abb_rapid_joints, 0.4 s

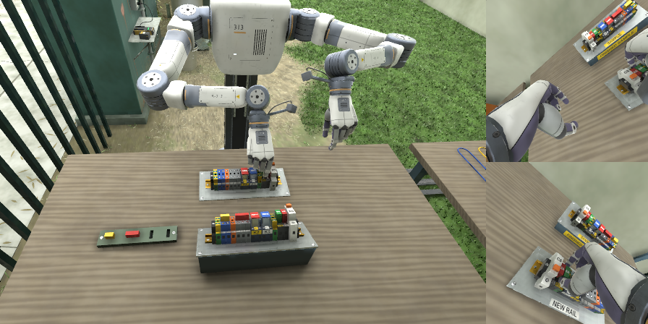R joints 73 20 -80 99 36 -85 76, 588 -1 65, 5 1 -100, 100 0 5, 8, tips 15 32 124, 17 65 125, 7 45 62, -10 43 56, -22 41 51. L joints 89 54 -83 116 59 -79 64, 557 199 154, 0 0 -100, -100 0 0, 26, tips 15 -18 124, 15 -75 125, 7 -43 74, -10 -40 66, -21 -40 59. Torso joints 665. Base. Camera 1140 -158 693, -68 11 -72, 10 99 5
T_ROB_R: MoveAbsJ [73.1,20.1,-80.2,98.6,36.3,-85.4,75.8], vmax, fine, tool0;
T_ROB_R: g_MoveTo 7.9;
T_ROB_R: Set_thumb [14.6,31.9,123.6];
T_ROB_R: Set_index [16.6,64.8,125.0];
T_ROB_R: Set_middle [6.7,44.9,62.4];
T_ROB_R: Set_ring [-9.8,43.1,55.8];
T_ROB_R: Set_little [-21.6,41.5,50.9];
T_ROB_L: MoveAbsJ [88.7,53.5,-82.7,115.5,59.2,-78.5,63.7], vmax, fine, tool0;
T_ROB_L: g_MoveTo 26.4;
T_ROB_L: Set_thumb [15.1,-17.8,124.0];
T_ROB_L: Set_index [15.2,-74.9,125.5];
T_ROB_L: Set_middle [6.7,-43.4,74.0];
T_ROB_L: Set_ring [-9.6,-40.0,66.2];
T_ROB_L: Set_little [-20.9,-39.5,59.2];
Set_torso [665.0];
Set_base [0.0,0.0,0.0];

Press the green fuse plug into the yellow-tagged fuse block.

T_ROB_R: MoveAbsJ [73.4,19.9,-79.9,98.5,37.2,-86.3,75.2], vmax, fine, tool0;
T_ROB_R: g_MoveTo 11.2;
T_ROB_R: Set_thumb [14.6,28.4,123.7];
T_ROB_R: Set_index [16.6,68.3,125.1];
T_ROB_R: Set_middle [6.7,44.4,62.6];
T_ROB_R: Set_ring [-10.3,42.8,55.8];
T_ROB_R: Set_little [-21.1,40.9,51.1];
T_ROB_L: MoveAbsJ [88.9,53.5,-82.6,115.5,59.3,-78.7,63.7], vmax, fine, tool0;
T_ROB_L: g_MoveTo 26.2;
T_ROB_L: Set_thumb [14.9,-17.1,124.0];
T_ROB_L: Set_index [15.1,-75.4,125.5];
T_ROB_L: Set_middle [6.7,-43.4,73.4];
T_ROB_L: Set_ring [-9.7,-40.0,65.9];
T_ROB_L: Set_little [-20.7,-39.5,59.3];
Set_torso [664.1];
